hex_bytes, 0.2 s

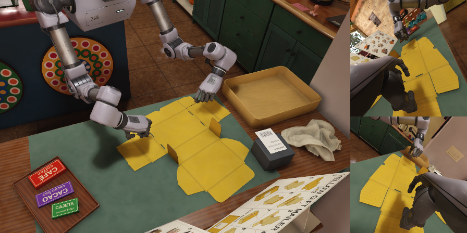R -98 829 691, 12 99 5, 90 -12 42, 23, tips 16 20 109, 23 73 110, 5 44 74, -11 40 66, -27 38 60. L 171 830 907, -7 99 -10, 60 12 79, 23, tips 15 -20 108, 23 -73 110, 5 -44 74, -11 -40 66, -27 -38 60. Base. Camera 888, 4 72 69, 100 -5 0

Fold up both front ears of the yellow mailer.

9AF7678DF851814794C1B8008008008008008008008008008008008008008008009AF8A28E07A580686DC1C800800800800800800800800800800800800800800800800800800
